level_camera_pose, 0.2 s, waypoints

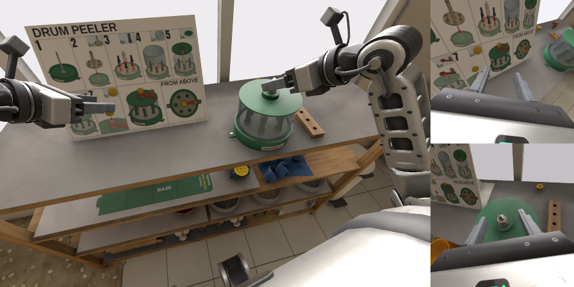R 153 241 412, -49 59 64, 80 0 61, 66. L -266 259 345, 38 57 72, 89 0 -46, 52. Base. Head -23 49. Camera 415, 0 76 65, 100 0 0
R538560353451559564580500561066 L433565336538557572589500454052 B500500500 E500500

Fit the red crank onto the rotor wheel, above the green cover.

R542551358453559566582500558046
